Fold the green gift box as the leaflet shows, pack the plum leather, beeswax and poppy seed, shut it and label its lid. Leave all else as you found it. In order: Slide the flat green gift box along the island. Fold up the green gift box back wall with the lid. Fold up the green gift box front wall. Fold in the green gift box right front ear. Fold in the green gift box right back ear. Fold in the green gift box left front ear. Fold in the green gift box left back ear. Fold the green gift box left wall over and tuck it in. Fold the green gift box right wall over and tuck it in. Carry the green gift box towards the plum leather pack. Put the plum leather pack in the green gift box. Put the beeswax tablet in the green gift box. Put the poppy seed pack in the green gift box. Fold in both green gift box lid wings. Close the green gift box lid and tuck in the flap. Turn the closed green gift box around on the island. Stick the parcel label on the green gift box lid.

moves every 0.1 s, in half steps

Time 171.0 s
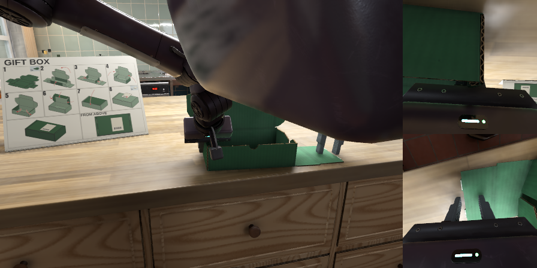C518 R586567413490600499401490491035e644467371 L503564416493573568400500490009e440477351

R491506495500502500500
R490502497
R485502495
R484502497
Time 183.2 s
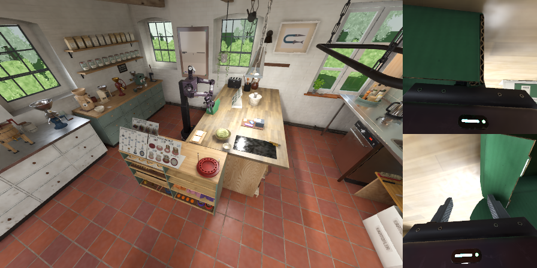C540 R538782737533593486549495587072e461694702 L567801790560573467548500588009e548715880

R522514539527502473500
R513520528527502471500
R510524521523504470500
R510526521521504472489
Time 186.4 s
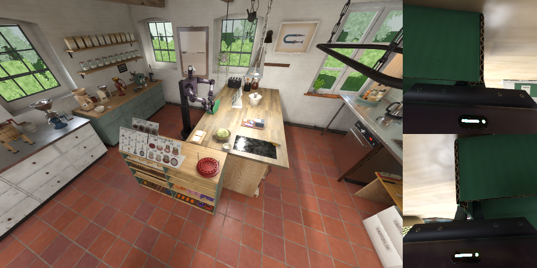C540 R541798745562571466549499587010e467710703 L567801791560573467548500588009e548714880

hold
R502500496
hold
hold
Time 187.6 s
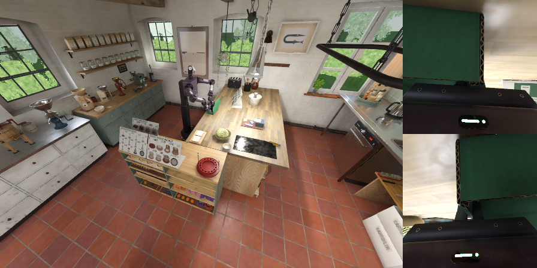C540 R541798745561571466549500587008e467710703 L567801791560573467548500588009e548715880

R502510498
R502516498
R502522498
R502528498
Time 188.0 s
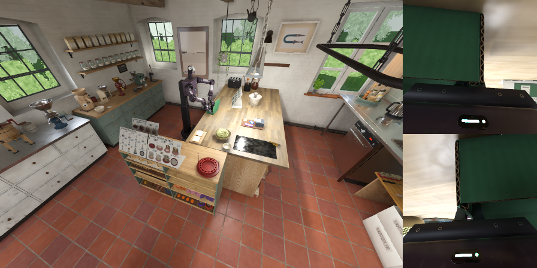C540 R541799745562570465549500587010e467710704 L567801791560573467548500588009e548715879

R502526498500500502508
R500526498
R502528498
R502528498e510508503
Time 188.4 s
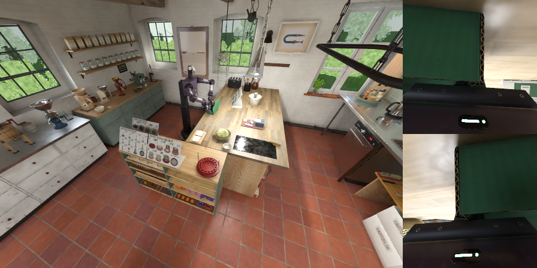C540 R541801745561572466550499587010e468711704 L567801791560573467548500588009e548715879

R502528498e510508503
R502528498e515504506
R502530498e522500504
R504530498496500496500
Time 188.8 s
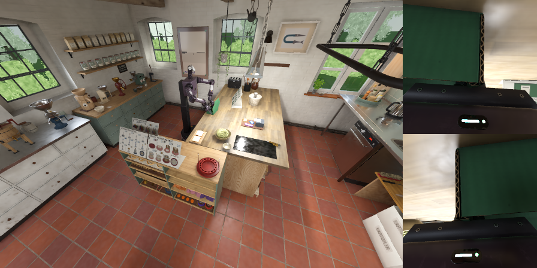C540 R541801745560572467549499587010e466712703 L567801791560573467548500588010e548715879

hold
hold
hold
hold
R504516498494498497520 L500516498497500494490
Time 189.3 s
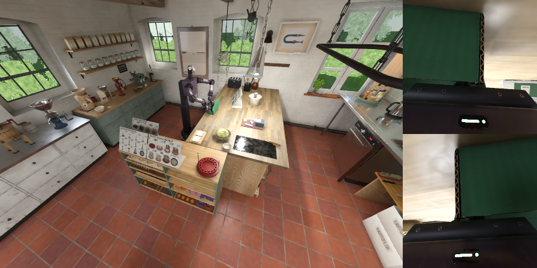C540 R541801745560573467550498587010e466712703 L567801791560573467548500588009e548715879

R504504498 L502514498
R500494502496494500500 L502508498
R493482507502490502500 L502502498
R485466512505484509500 L502500498
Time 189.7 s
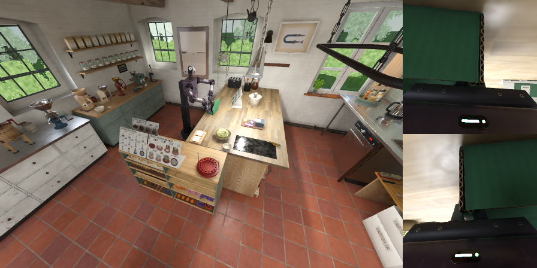C540 R540800745559575470546500589025e464712703 L567801790560573467548500588009e548715880

R480458516508482515500
R480454514510482519500 L500502502
R481456510510482519500
R483456506510482519500 L500504502498500498500
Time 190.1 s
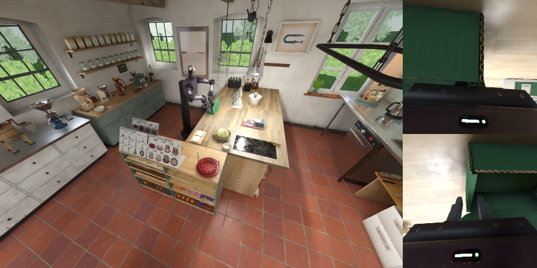C540 R537792747553583481535499594030e457706701 L567801790561571466548500588009e548714880

R480456500510486519500 L500502502
R454456479509504513500 L498490502
R429458454508526505500 L498474504498498498500e502488500
R420462439506536501500 L493458505
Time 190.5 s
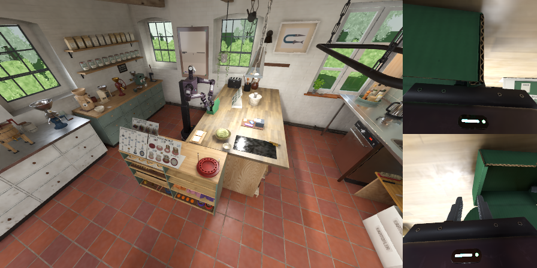C540 R528781742544589488536495593030e445703699 L568799790562571466548500588009e548713880

R425468432506538501500 L489450505500496498500
R440478425506538499500 L493452511e498510514
R451490418506538501500 L494456517500496500500e497520524
R459494413506538501500 L499458528498496502500
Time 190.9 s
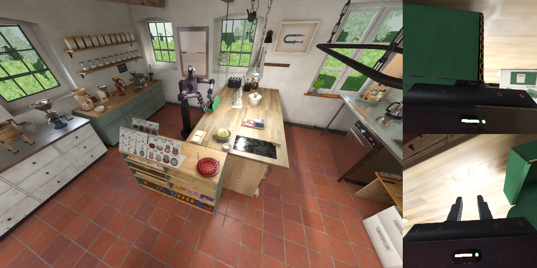C540 R514776725540590481561490578030e423703702 L565788792563571468546499589009e548715884

R466492410506538501500 L500460540498496502500
R468494406506538501500e458510516 L500460552500496500500
R472494402504536498500e470510515 L503462565
R479496395504536498500e487508509 L506464577500496500500
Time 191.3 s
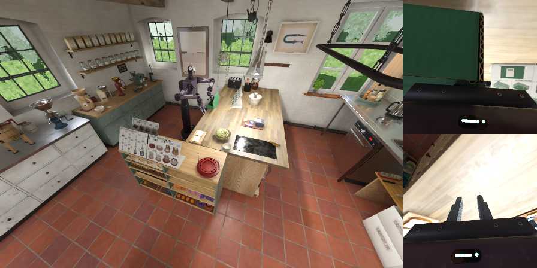C540 R508775707534591476579487560030e412704706 L566781801563571469544500590009e548712894

R487496396506536501500 L507466587500494500500
R494498409504532500500 L510470598e473472598
R500498428502524500500 L511472602500496500500
R500496460500512500500 L508476591
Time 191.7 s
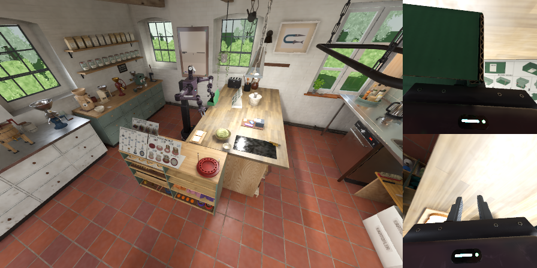C540 R506775683527592471592485537030e414704706 L568773823565571471541500591009e542706916

R499496490500504500500 L506482573
L501490542500498500500
hold
hold
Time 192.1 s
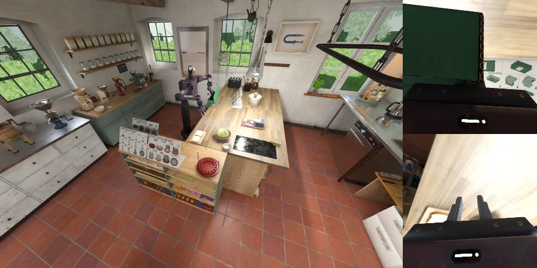C540 R506774682526592471592485535030e414704705 L569770833565571472540500592009e535705927

hold
hold
hold
R495496508 L495498508498500500500
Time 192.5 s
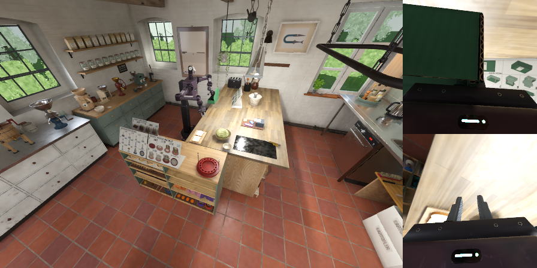C540 R506775682526592471592485535030e414704705 L569770833565571472540500592009e535705926

R495496508 L495500508
R497496506 L497500506
hold
R498498504
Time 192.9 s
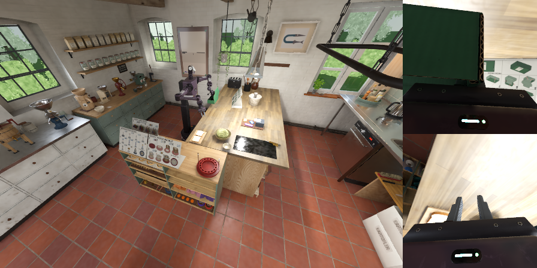C540 R506774682526592471592485535030e414704706 L569771834565571472540500592009e534705928

R498498504
hold
B500500498
B500500493
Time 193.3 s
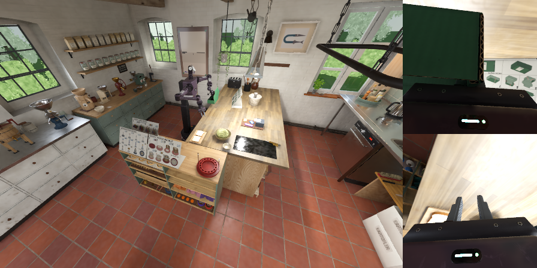C540 R505774682526592471593485535030e414704706 L569771833565571472540500592009e535705927

B500500486
B499499478
B499499471
B499499465
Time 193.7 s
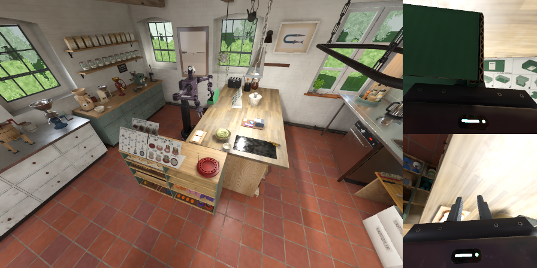C540 R493774678524592469595485528030e405704707 L568771823563571467547500588009e540705921

B499500458
B499500452
B499499446
B499499441
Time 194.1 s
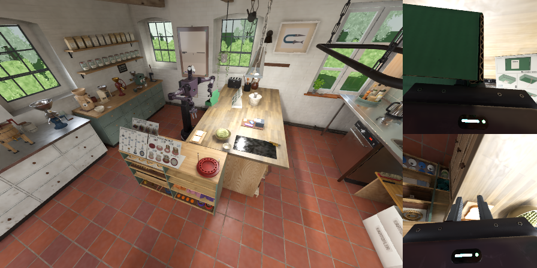C540 R468774672519592466598485513030e387704714 L565771804557571458560500580009e551705906

B499499436
B498499432
B498499429
B498499425
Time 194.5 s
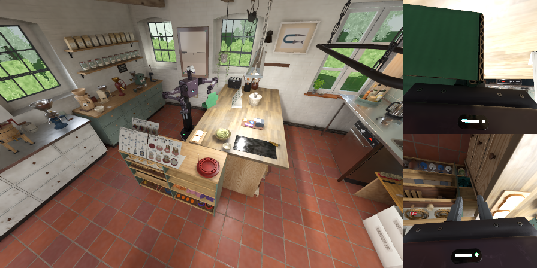C540 R433774670511592463599485492030e363704728 L555771779547571447575500566009e563705882

B499499422
B498499419
B498499418
B498499417
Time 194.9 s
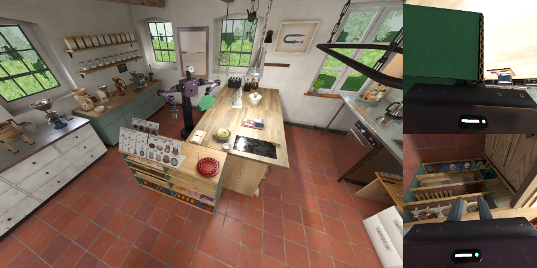C540 R397774675503592461594485471030e339704750 L540771755534571438588500548009e570705851

B498499417
B498499417
B498499418
B499499419
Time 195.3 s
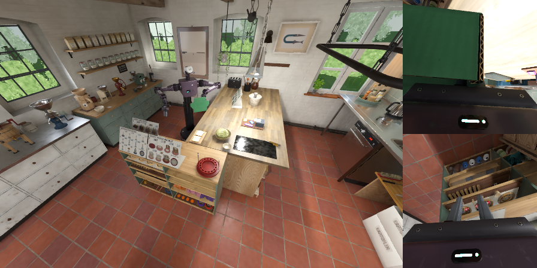C540 R353774694492592462582485445030e320704779 L513771731515571431598500521009e570705818

B499499422
B498499425
B498499428
B499499431
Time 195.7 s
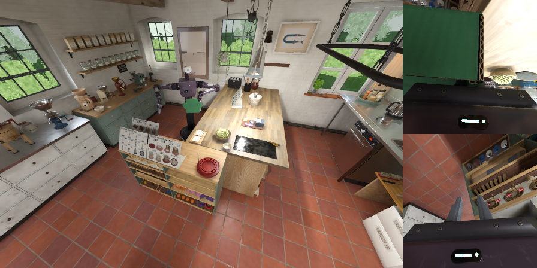C540 R323774718483592465568485428030e310704808 L487771717499571429600500499009e562705788

B499499436
B498499441
B499499447
B499499453
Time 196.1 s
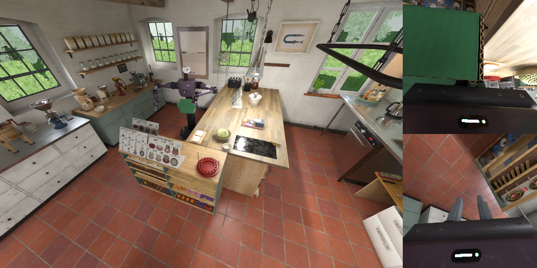C540 R304774740477592468554485417030e307704832 L465771711487571431598500481009e551705767

B499499459
B499500465
B500500471
L504498502 B500500479
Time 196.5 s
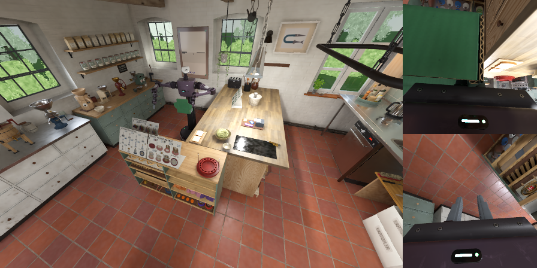C540 R295774755474592471546485412030e307704847 L452771709480571432596500471009e542705755

B499500486
B499500493
hold
hold
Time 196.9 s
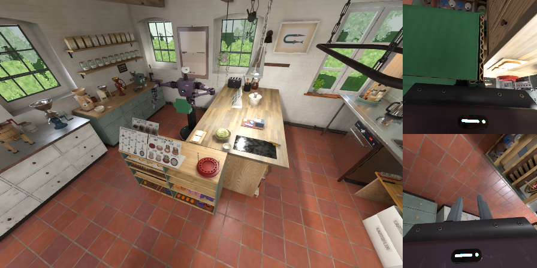C540 R294774758474592471544485411030e307704851 L450770709478571433595500469009e540705753

hold
hold
B499497501
B499491502
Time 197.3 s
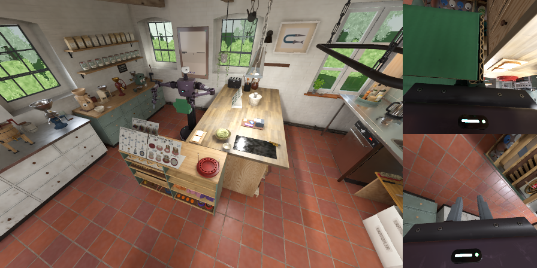C540 R293774757474592471544485412030e307704851 L450771709478571433595500470009e540705753

B498485504
B497480506
B496475507
B495470508
